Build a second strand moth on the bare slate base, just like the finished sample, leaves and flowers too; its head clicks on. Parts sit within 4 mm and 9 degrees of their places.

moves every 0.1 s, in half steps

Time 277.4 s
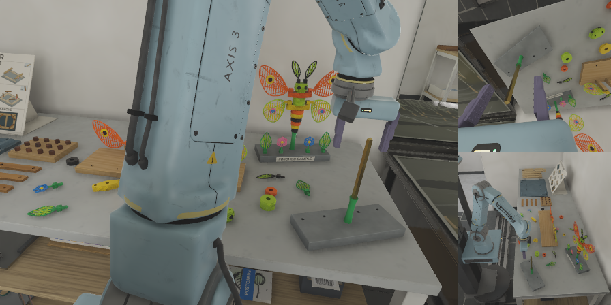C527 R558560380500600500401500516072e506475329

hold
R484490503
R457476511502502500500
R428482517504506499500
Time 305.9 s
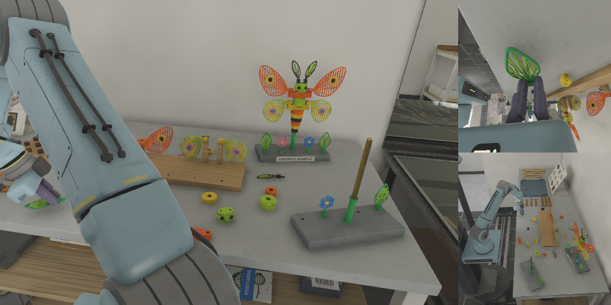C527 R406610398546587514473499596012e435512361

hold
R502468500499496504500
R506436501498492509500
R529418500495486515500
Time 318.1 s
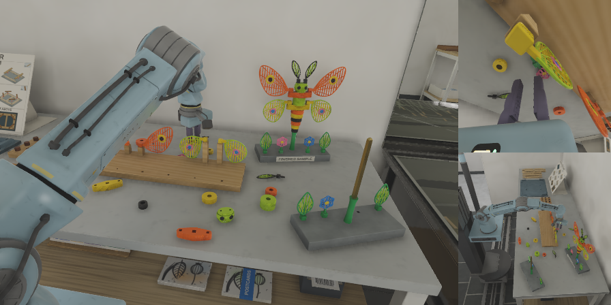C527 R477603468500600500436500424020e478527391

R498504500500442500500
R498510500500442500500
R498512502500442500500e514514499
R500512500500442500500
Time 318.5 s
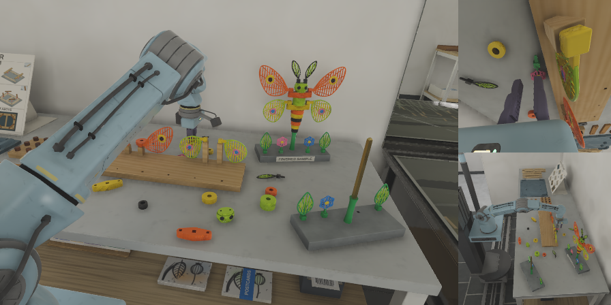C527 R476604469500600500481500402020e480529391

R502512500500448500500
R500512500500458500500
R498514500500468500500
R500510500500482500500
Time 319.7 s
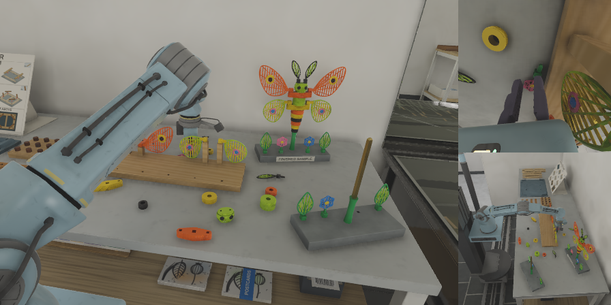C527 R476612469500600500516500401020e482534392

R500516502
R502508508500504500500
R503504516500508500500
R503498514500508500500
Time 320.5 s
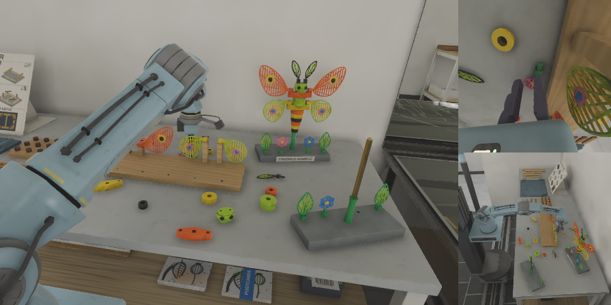C527 R477609471500600500511500401020e480534393

R500490500
hold
hold
R500484500502504491500
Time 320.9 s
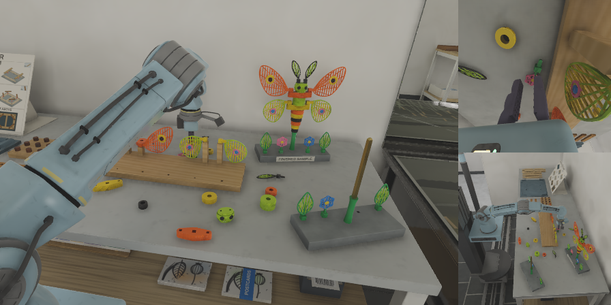C527 R476607471500600500511500401020e480533393

R498470502502508481500
R490464502502516469500e456468505
R484472501500522459500
R478482501498526453500
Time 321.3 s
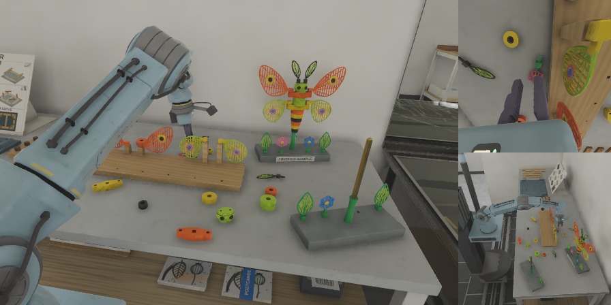C527 R475601471521598500500500400020e470526394

R473492499498526449500
R477508499495526448500
R483518497491528449500
R489528496487528449500
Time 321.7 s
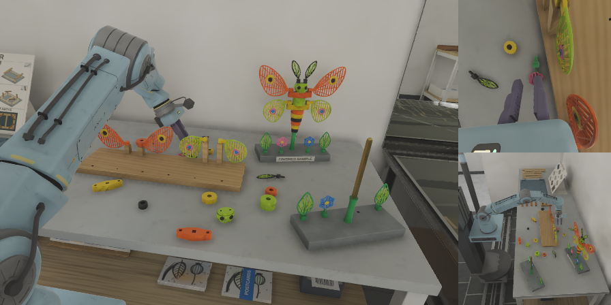C527 R471601471551585491482501402020e451529402

R493532497488524451500
R495534497490518461500
R497532496491514475500
R502518498495508487500
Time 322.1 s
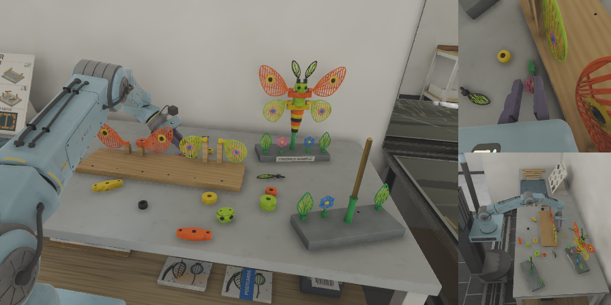C527 R469608470572564473465501406020e437545409

hold
hold
hold
R513514495
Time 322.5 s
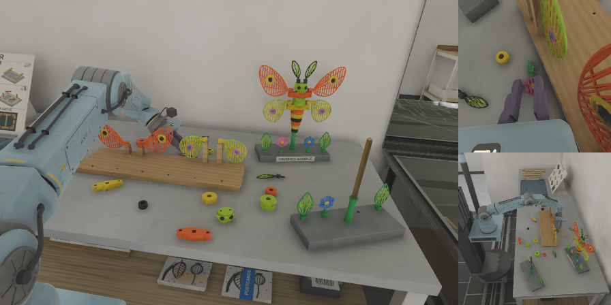C527 R469609470574562472464501407020e436547410

R526526488498502502500
R530530488
R525522491500502500495
R516512497
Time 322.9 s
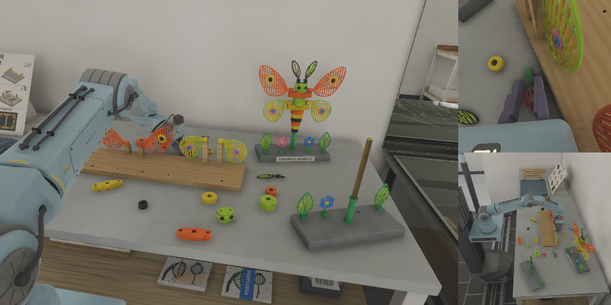C527 R475614468573562471463500407020e440548410

R507504503
hold
R500500502
R500500502500500500495
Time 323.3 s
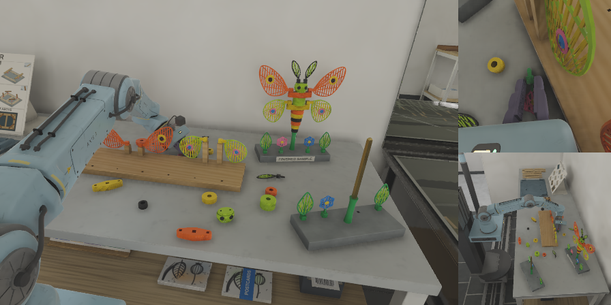C527 R476615469573562471463500407015e441549410

R500500500
hold
R500494500
R500486500500500500497
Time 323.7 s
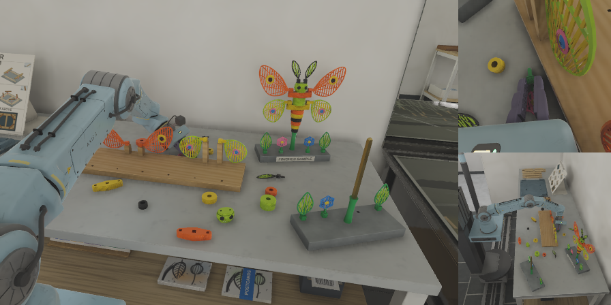C527 R476615469573562471463500407011e441549410

R500476500e507484494
R500470500
R502480500
hold
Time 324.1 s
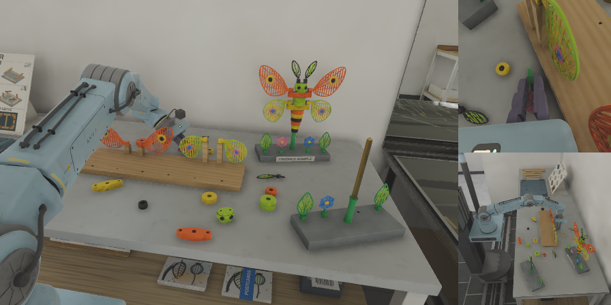C527 R476609469573562471463501407011e441546409

R500500500
hold
R500496500
R500474500500500502500
R500448500501500506500
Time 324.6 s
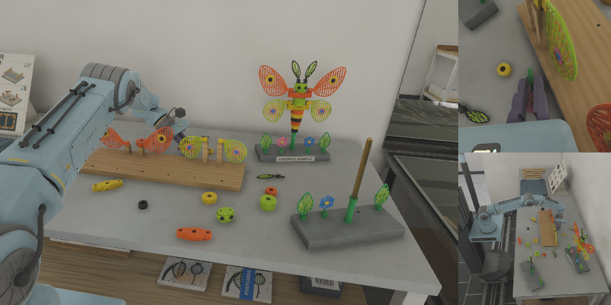C527 R476607469573562471463500407011e441544409

R498432500504504511500
R498426500507506515500
R496416501511506522500
R496414501512508528500
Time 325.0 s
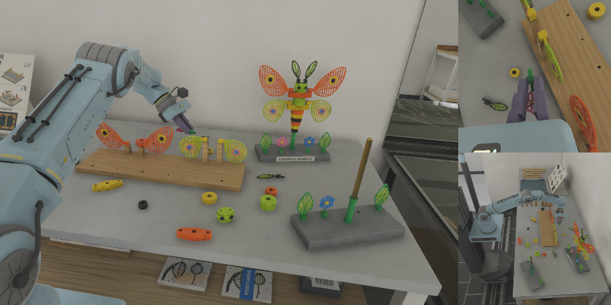C527 R475591469564572472460501409011e444533404

R500412500515510532500
R505414495517510533500
R520418486517512533500
R532430477517512533500e564448456
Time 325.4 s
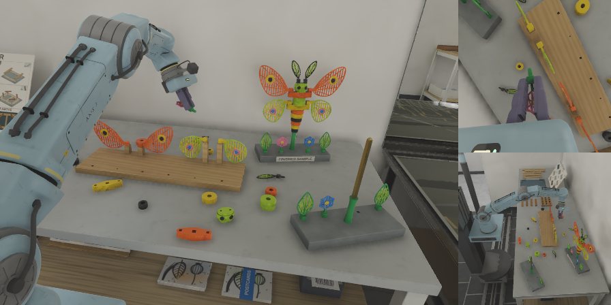C527 R477572467542588478452501412011e451521398

R548448467519512535500e580444443
R561460459522512536500
R568476453522512536500
R570486453524512536500
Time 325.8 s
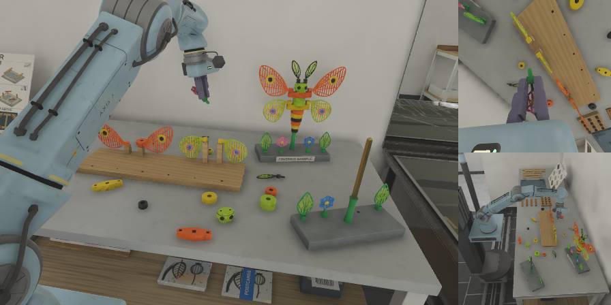C527 R489563459515598490445500416011e469510384

R571490450526514536500
R571490450525514534500
R572490452523514532500
R572488454523514530500
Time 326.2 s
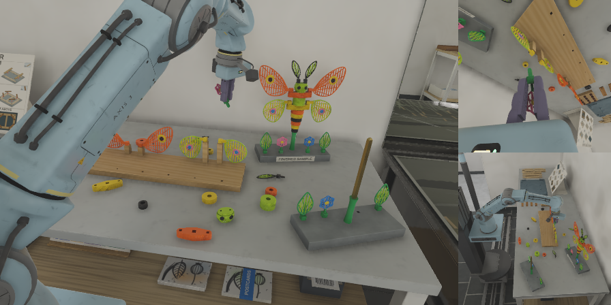C527 R503561449493600506438500422011e486504366

R574490452524514528500
R573488450524514526500
R572488452523514524500
R574488454523514522500
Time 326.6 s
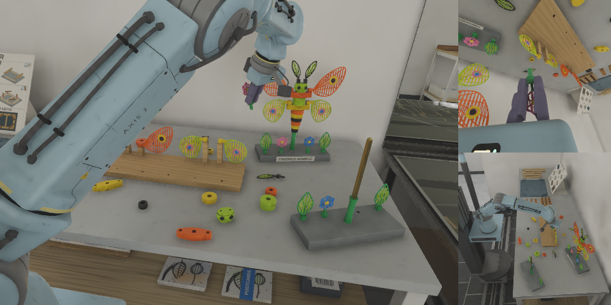C527 R520558438473592528429500430011e498504351

R576488452521516520500
R576488452518516517500
R576488452517514515500
R577488449517514513500e542526446
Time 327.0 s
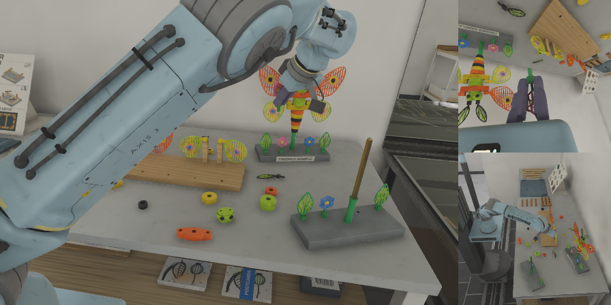C527 R537555427465583544421500438011e508507339

R577488449515514511500
R577490449512514510500
R576490452509514506500
R577490449509514506500
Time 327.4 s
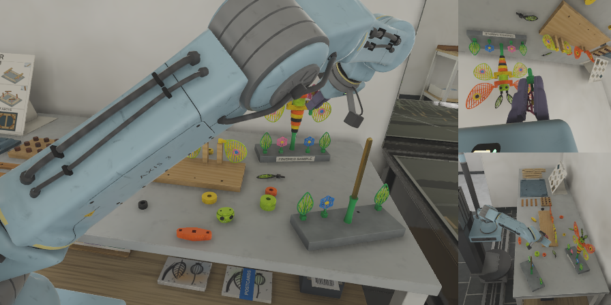C527 R554553416465575556415500447011e515513330

R577490449507514505500
R578494451505514503500
R578498451504512501500
R577508449502512502500
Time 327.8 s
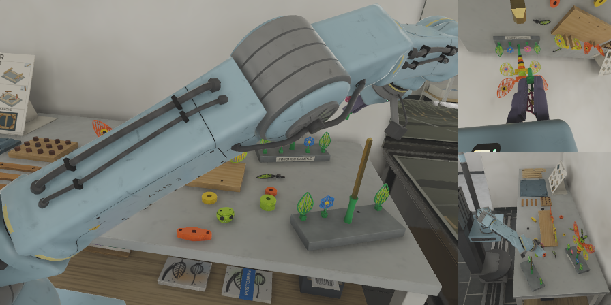C527 R571551405469572563410500456011e520520327

R565528458500512502500
R550550467500512500500
R534568479500512500500
R518578488500510500500
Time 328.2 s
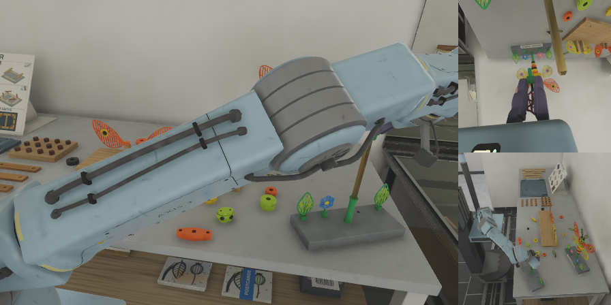C527 R583561397475571566406499465011e525528324

R507588496500510500500
R504590499500510498500
R502592500498510498500
R500594500498510498500
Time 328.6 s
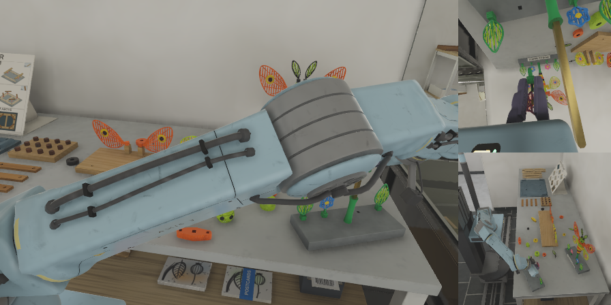C527 R584578397479571567404500471011e527532319

R500586500498508498500
R500580500498506500500
R500572500
R500560500500502500500
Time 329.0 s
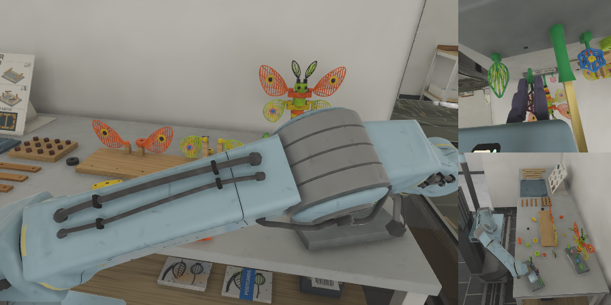C527 R585599397483572567403499476011e530539317

R500534500
hold
hold
R500498500
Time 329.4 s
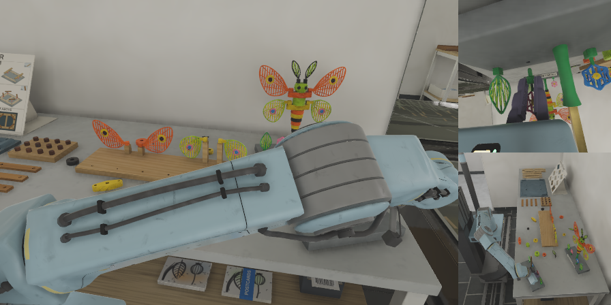C527 R585603397483572567403499476011e531541317

R500500500
R500504498498500498500
R502508498
R500508500
R500508500
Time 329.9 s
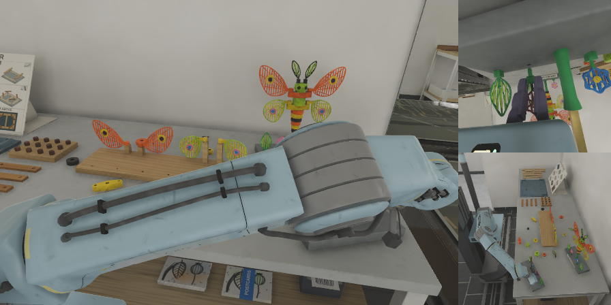C527 R585604397484573566403500476011e531541317

R500512500
R500514500
R500510500
hold
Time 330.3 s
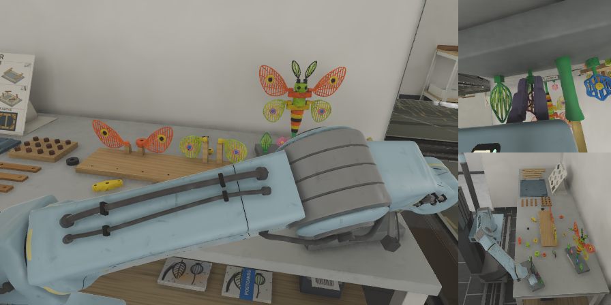C527 R585607397484573566403500477011e531542317

hold
hold
R500510500
R500516500500502500506
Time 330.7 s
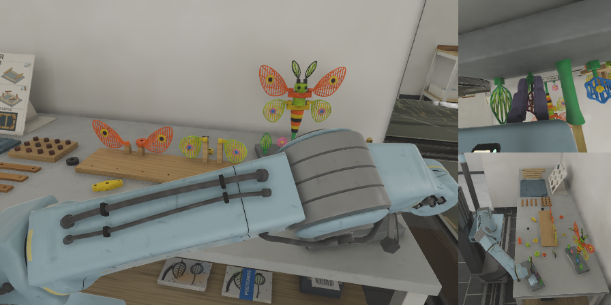C527 R585608397484573566403500477011e531543317

R500512500
R500504498500500500500
hold
hold
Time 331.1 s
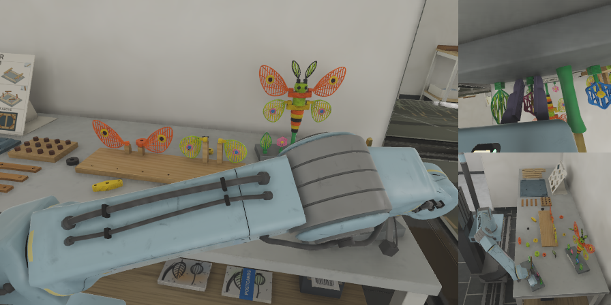C527 R585609396484573566403500477017e532544317

R498496498
R497492495
R500486488
R504480479
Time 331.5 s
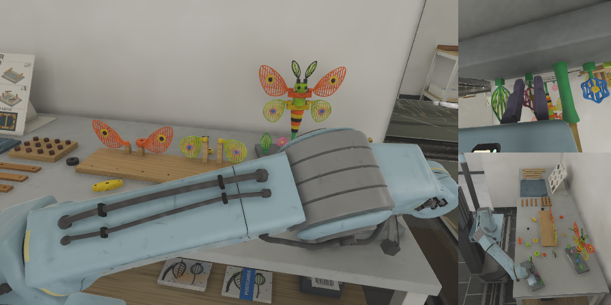C527 R584607395484573566403500477017e531542315

R506470472
R508466470
R504478481
hold
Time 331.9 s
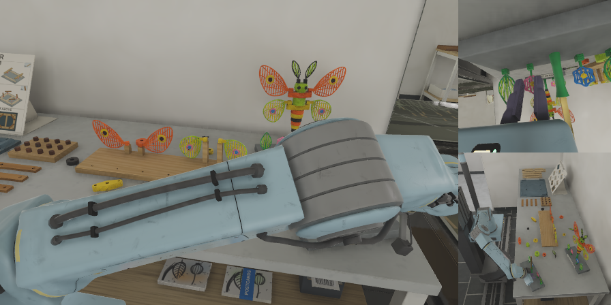C527 R586602390484573566403500477017e530538312

hold
R500474500
R500446500e491476496
R500428500
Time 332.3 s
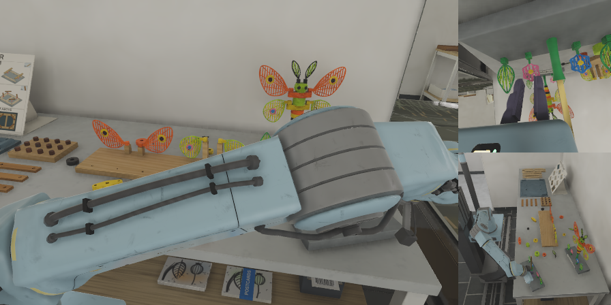C527 R585594390484573566403500477017e529535312

R502426500500500500514
R500416502
R500410502
R500408500
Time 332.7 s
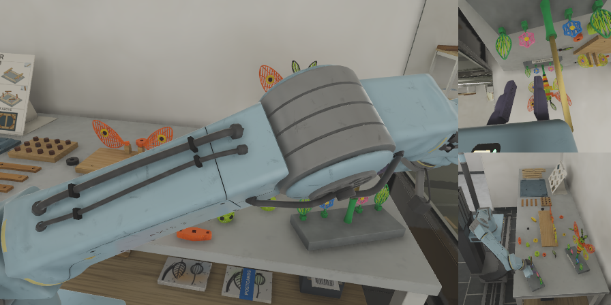C527 R586578390484573566403500477031e526527313

R500406500
R500406500
R498410502
R490412502496498501500
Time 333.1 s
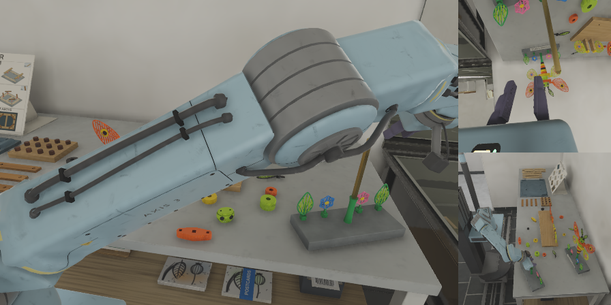C527 R585555390484574566403500477031e522521317

R478420503494498499500
R460444506491498498500
R446472507487498497500
R436500507485496497500
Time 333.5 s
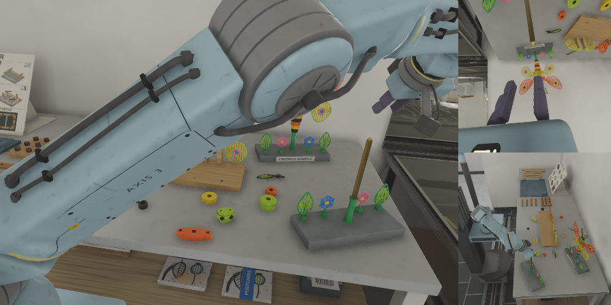C527 R577545391485578561403500476031e515511319

R430518508485496495500
R424530508483496495500
R418536509480494494500
R418540509478494494500e454454503
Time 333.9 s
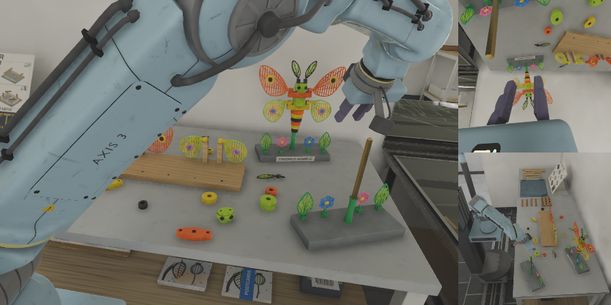C527 R559552393486587547404500472031e505499317

R416540509476494493500e455460509
R416540509476494493500e453462518
R417540511476494493500
R420538508476494491500
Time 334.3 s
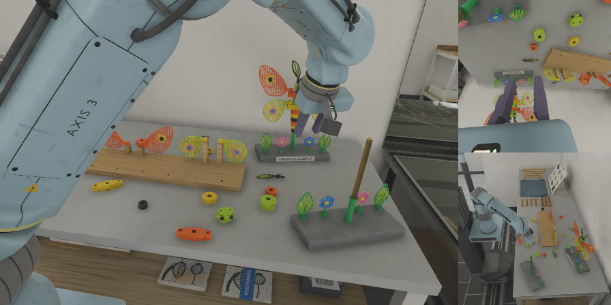C527 R540561395490595530405500468031e494490321

R418538509474494491500
R418540507474494491500
R420540508474494491500
R420538508473494489500
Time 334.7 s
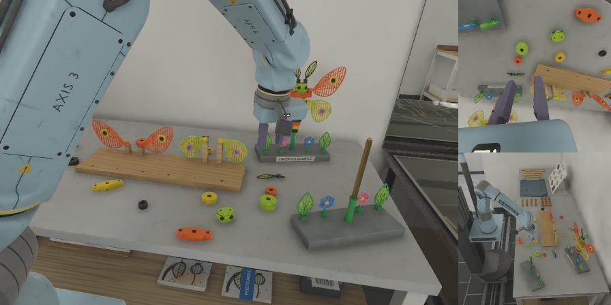C527 R524569396495599513407500464031e485485329

R416538509473494489500
R418536509475494489500
R418538509473494489500
R420538508475494489500e479504545
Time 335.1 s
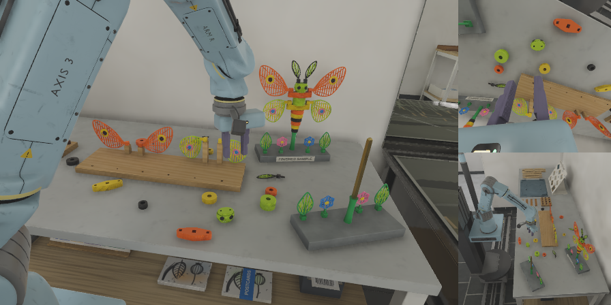C527 R506577398503600493408500460031e477484338

R418538509475492489500
R418538507475494489500
R418538509475494489500
R418538509478494490500
